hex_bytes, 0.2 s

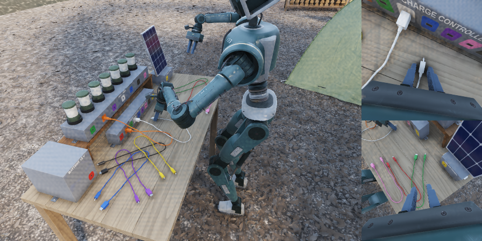R 38 586 1525, -32 88 -35, -74 0 67, 26. L -179 798 1087, -37 93 5, 12 0 99, 29. Base. Camera 813, -3 61 79, 100 5 0

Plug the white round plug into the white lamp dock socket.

800800800800800800C457F5804816800800800BD9800800800
